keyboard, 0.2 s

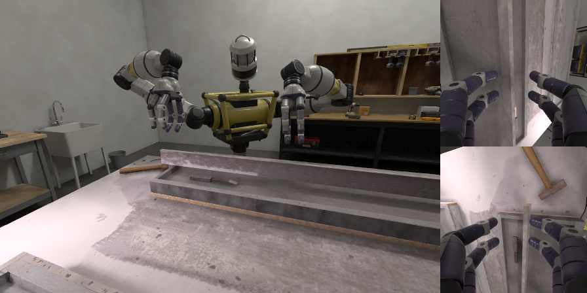R -275 208 1037, -9 93 -35, 34 36 87, 79, tips 29 -52 235, 29 53 235, -29 53 235, -29 -53 235. L 312 232 896, -13 78 -62, -32 -62 -72, 79, tips 29 52 234, 29 -52 234, -29 -52 234, -29 53 234. Camera 488, -1 30 95, 100 3 0

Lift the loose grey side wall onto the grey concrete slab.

R> r1 L> r3 w3 k1
